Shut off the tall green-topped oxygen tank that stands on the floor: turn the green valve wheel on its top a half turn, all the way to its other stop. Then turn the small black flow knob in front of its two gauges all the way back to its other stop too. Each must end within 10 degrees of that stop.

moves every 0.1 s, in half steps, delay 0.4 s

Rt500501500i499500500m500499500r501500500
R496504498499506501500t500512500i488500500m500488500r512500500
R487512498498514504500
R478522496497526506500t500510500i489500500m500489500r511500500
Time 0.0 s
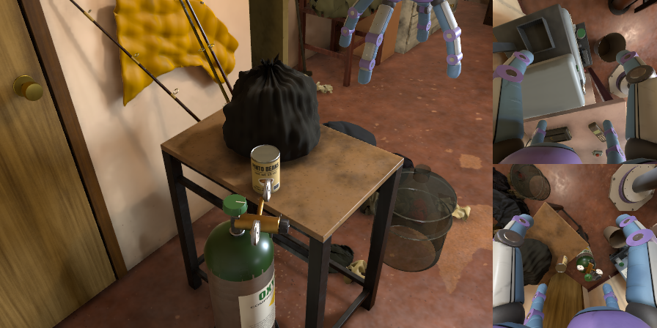C538 R565595451500600500433500426196t500390679i609500679m500609679r391500679 L459631267500600500522500598195t500610679i610500679m500390679r390500679

R469530493495536507500t500506499i490500499m500490499r510500499
R459536491495544507500t500505500i489500500m500489500r511500500
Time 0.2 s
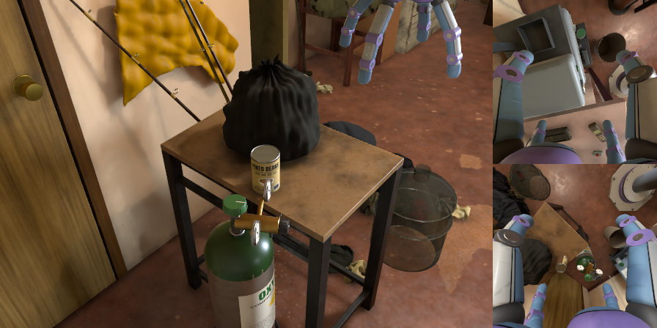C538 R565595451500600500432500427193t500394679i606500679m500606679r394500679 L459631267500600500522500598195t500610679i610500679m500390679r390500679

R454540491495550510500t500505500i489500500m500489500r511500500
R451542488495554510500t500507500i488500500m500488500r512500500
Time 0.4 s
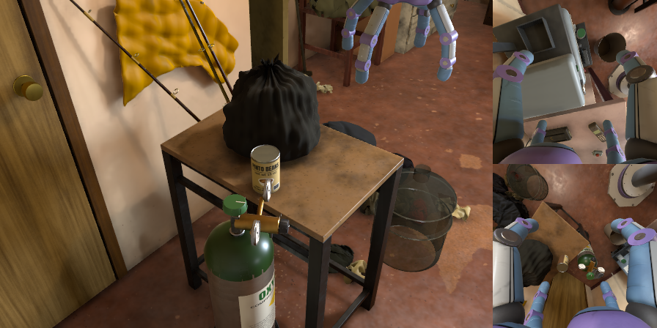C538 R562597451498600499425497434175t500402679i597500679m500597679r403500679 L459631267500600500522500598195t500610679i610500679m500390679r390500679

R451542488495554507500t500508500i489500500m500489500r511500500
R448540488494554505500t500509500i489500500m500489500r511500500
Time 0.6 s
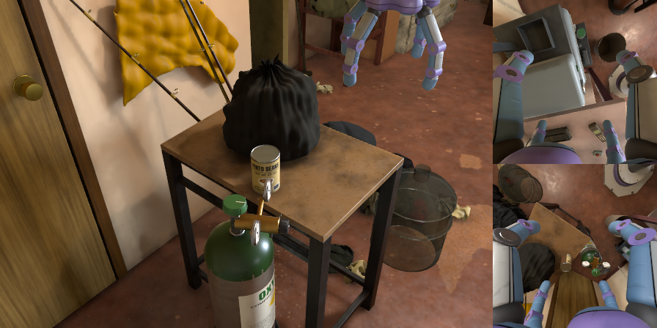C538 R558601450495600497416494447165t500406679i591500679m500591679r409500679 L459631267500600500522500597195t500610679i610500679m500390679r390500679

R448538488494554505500t500509500i488500500m500488500r512500500
R450536487496554504500t500509500i488500500m500488500r512500500
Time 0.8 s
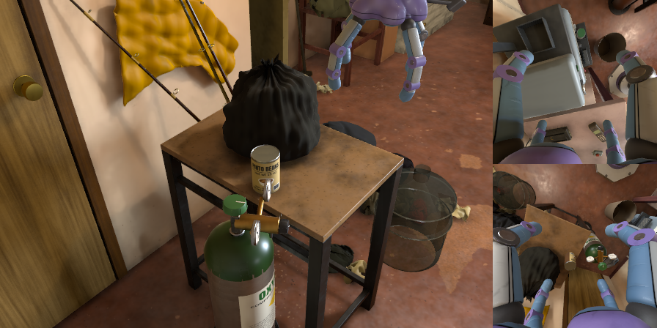C538 R553606449491600497407490465156t500409679i584500679m500584679r416500679 L459631267500600500522500597195t500610679i610500679m500390679r390500679

R447536484496556504500t500509500i488500500m500488500r512500500
R447536484496556504500t500509500i495500500m500495500r505500500
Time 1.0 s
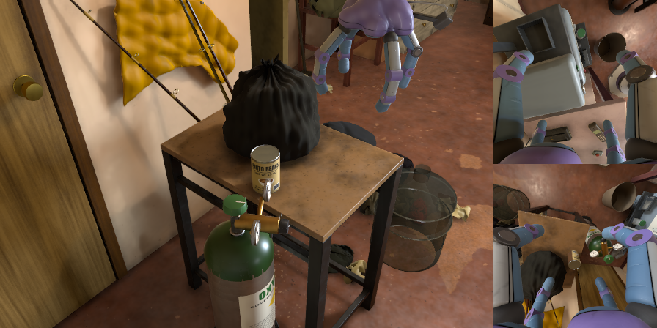C538 R546611447488599496401488490140t500416679i576500679m500576679r424500679 L459631267500600500522500597195t500610679i610500679m500390679r390500679

R447534484496554501500t500509500i495500500m500495500r505500500
R447532484496554501500t500511500
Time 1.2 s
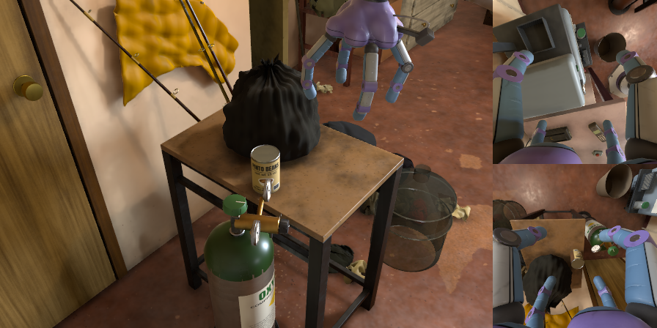C538 R540615445486599497402487511127t500422679i569500679m500569679r431500679 L459631267500600500522500597195t500610679i610500679m500390679r390500679

R446532482496554501500t500503500i493500499m500493499r507500499
R447532481496554501500t500512498i479500495m500479495r521500495
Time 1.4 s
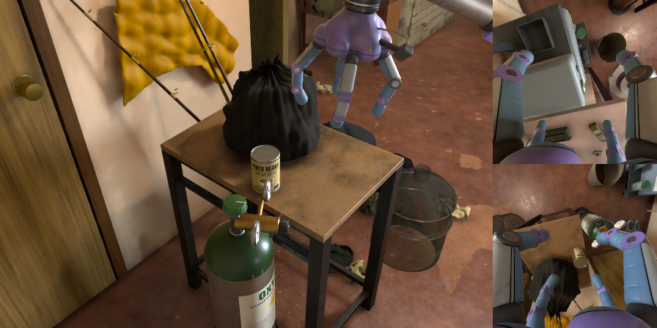C538 R534619444485599498406486532118t500427679i565500679m500565679r435500679 L459631267500600500522500597195t500610679i610500679m500390679r390500679

R447530481496554501500t500505499i494500499m500494499r506500499
R448530479496554498500t500503500i505500501m500505501r495500501
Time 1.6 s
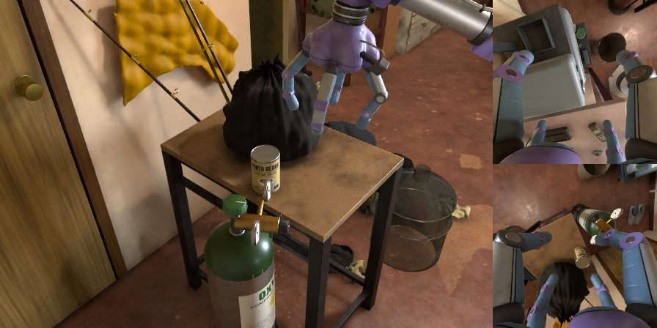C538 R530622442485599498412487546112t500432679i563500679m500563679r437500679 L459631267500600500522500597195t500610679i610500679m500390679r390500679

R450530481496556498500
R447530481496556498500t500498501
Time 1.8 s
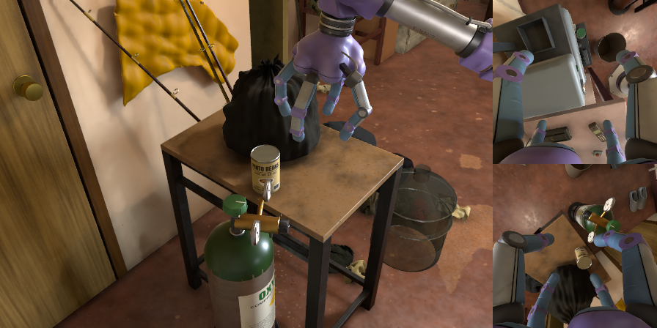C538 R523626440484599500427489567094t500438678i552500677m500552677r448500677 L459631267500600500522500597195t500610679i610500679m500390679r390500679

R448530479497554500500
R450528478497554500500
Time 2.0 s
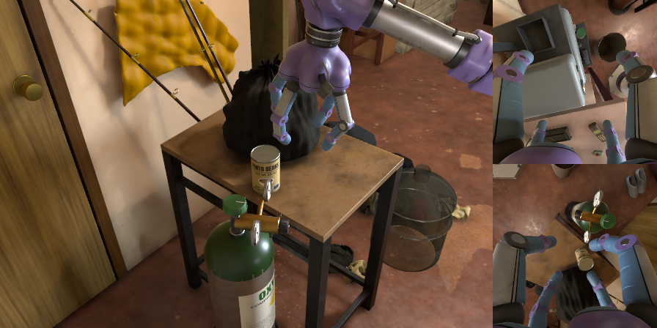C538 R519629438485599500438490578095t500440678i554500678m500554678r446500678 L459631267500600500522500597195t500610679i610500679m500390679r390500679

R450528478496554501500i501500500m500501500r499500500
R450528478496556501500
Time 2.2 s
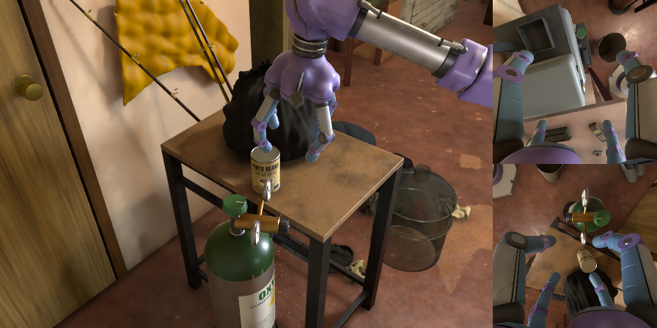C538 R512633435487599502460493591104t500438679i561500679m500561679r439500679 L459631267500600500522500597195t500610679i610500679m500390679r390500679

R451528480497556500500
R453526478497554500500
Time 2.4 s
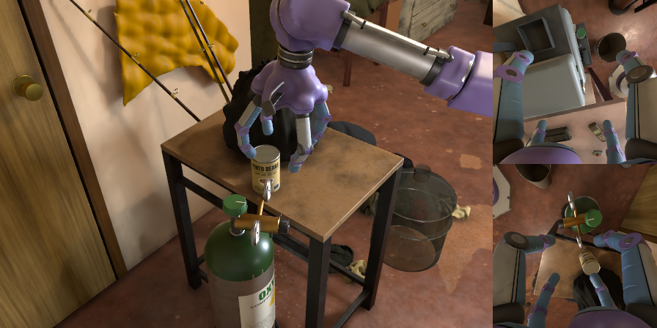C538 R506636433488599503479495598104t500438679i561500679m500561679r439500679 L459631267500600500522500597195t500610679i610500679m500390679r390500679

R454526477497554500500
R458524478497550500500
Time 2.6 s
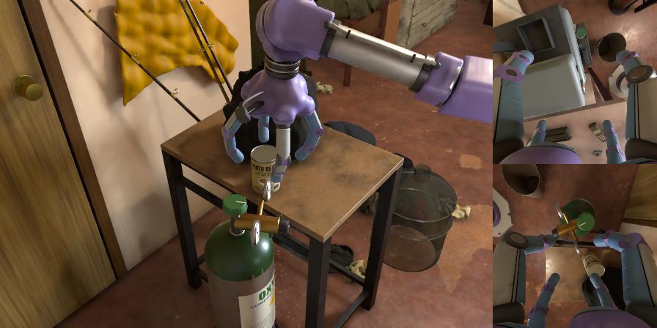C538 R501639430489599503501497600105t500438679i562500679m500562679r438500679 L459631267500600500522500597195t500610679i610500679m500390679r390500679

R463522480499544501500
R472516488499534501500
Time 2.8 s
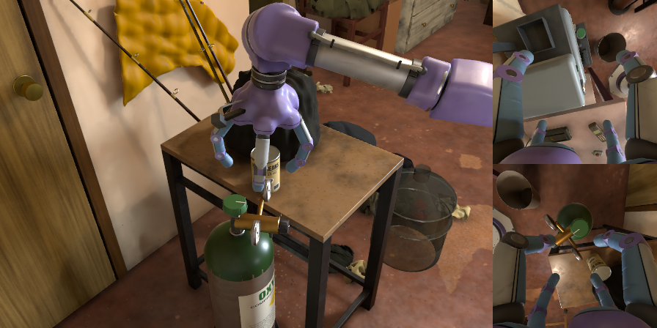C538 R497641428490599504516498599105t500438679i562500679m500562679r438500679 L459631267500600500522500597195t500610679i610500679m500390679r390500679

R481512488499526501500
R489506494500516500500
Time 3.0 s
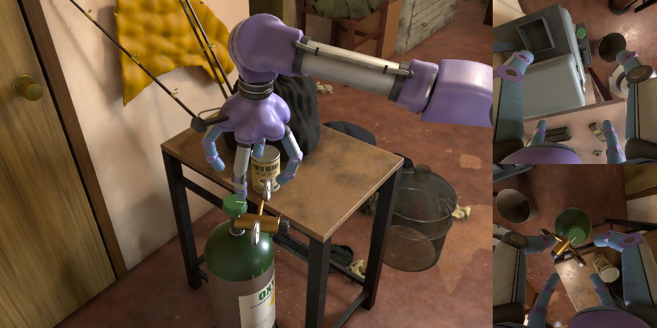C538 R491644425492600505538499592105t500438679i562500679m500562679r438500679 L459631267500600500522500597195t500610679i610500679m500390679r390500679

hold
R499500501501500501500
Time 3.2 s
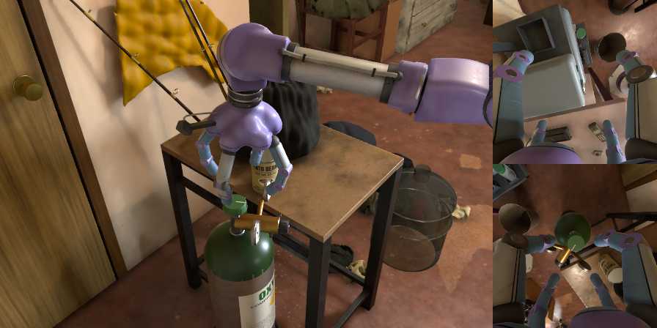C538 R489646424492600505549500587105t500438679i562500679m500562679r438500679 L459631267500600500522500597195t500610679i610500679m500390679r390500679

hold
Rt500501500i499500500m500499500r501500500
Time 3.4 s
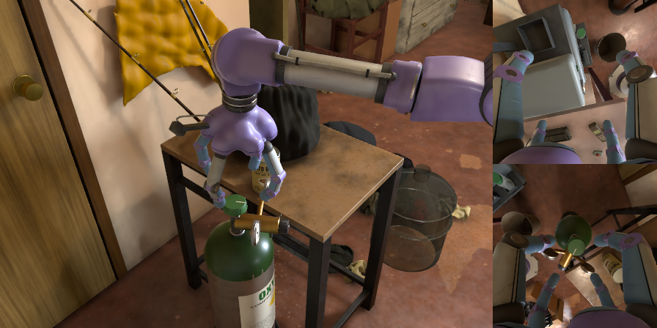C538 R488647423492600505553500585105t500438679i562500679m500562679r438500679 L459631267500600500522500597195t500610679i610500679m500390679r390500679

R497512503t500512500i488500500m500488500r512500500
R495534507
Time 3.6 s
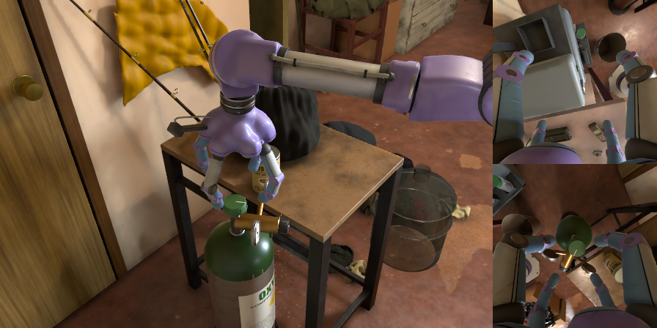C538 R488647423492600506553499585105t500438679i562500679m500562679r438500679 L459631267500600500522500597195t500610679i610500679m500390679r390500679

R494552508501498501500t500512500i488500500m500488500r512500500
R494560508t500513500i488500500m500488500r512500500
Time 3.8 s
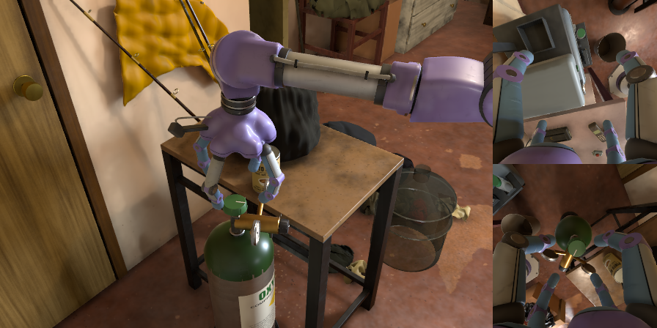C538 R488647423492600506553499585104t500438679i562500679m500562679r438500679 L459631267500600500522500597195t500610679i610500679m500390679r390500679

R494552505t500512500i488500500m500488500r512500500
R494536503t500513500i488500500m500488500r512500500
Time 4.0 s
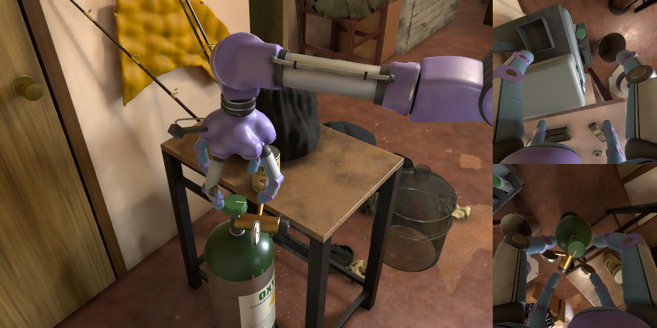C538 R487650424492600506553500585088t500447679i554500679m500554679r446500679 L459631267500600500522500597195t500610679i610500679m500390679r390500679

R497522503t500513500i488500500m500488500r512500500
R499510501t500511500i488500500m500488500r512500500
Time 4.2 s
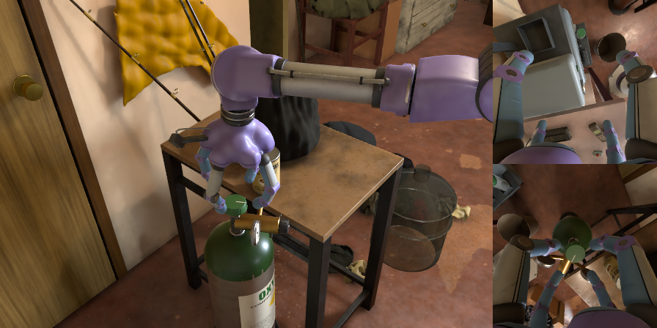C538 R487657425492599506552499585076t500453679i548500679m500548679r452500679 L459631267500600500522500597195t500610679i610500679m500390679r390500679

R499504501t500506500i493500500m500493500r507500500
Rt500499499i494500499m500498499r501500499
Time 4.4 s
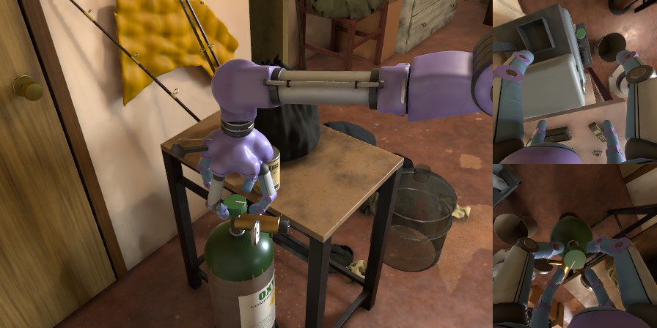C538 R486661425492599506552499585057t500463679i539500679m500539679r461500679 L459631267500600500522500597195t500610679i610500679m500390679r390500679

R501504501500488500500t500506497i494500497m500493497r507500497
R501504501501470499500t500513494i486500493m500484492r516500492
